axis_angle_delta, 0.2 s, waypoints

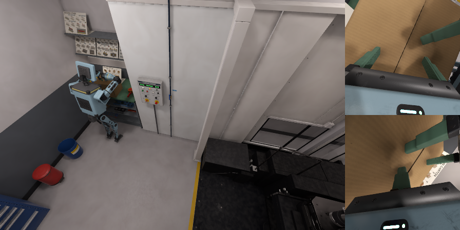R 451 104 1165, 40 48 -78, 23 77 59, 0. L 471 177 1165, 25 -48 -84, -90 -43 -2, 110. Base. Camera -1013 -1786 2589, 61 25 -75, 38 -92 0

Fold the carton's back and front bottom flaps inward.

right position: -0.9 -0.4 2.0; rotation: 0.62 -0.78 -0.09 0.6
left position: 0.9 0.4 2.0; rotation: 0.41 0.91 0.02 1.0; gripper: 11.0
base: 0.0 0.0 0.0
